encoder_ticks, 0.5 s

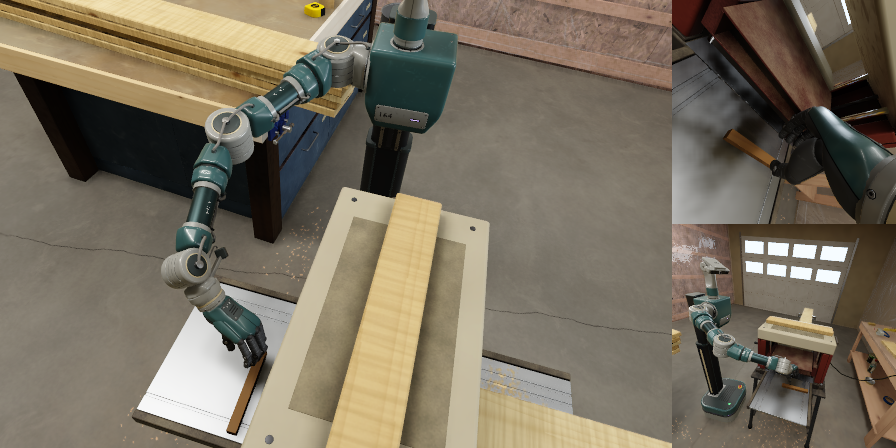R joints 78 35 -92 43 -48 59 80, 709 -213 122, 30 3 -95, 7 100 6, 37, tips 15 21 124, 21 73 125, 4 73 125, -13 73 122, -28 76 109. Torso joints 738. Camera 1073 9 1003, -65 -9 -75, -21 98 6
2936,2447,1003,2535,1506,2715,2953,37,15,21,124,21,73,125,4,73,125,-13,73,122,-28,76,109,738

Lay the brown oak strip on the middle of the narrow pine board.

2940,2450,1001,2541,1505,2715,2958,37,15,20,124,21,73,125,4,72,125,-13,73,122,-28,76,109,689
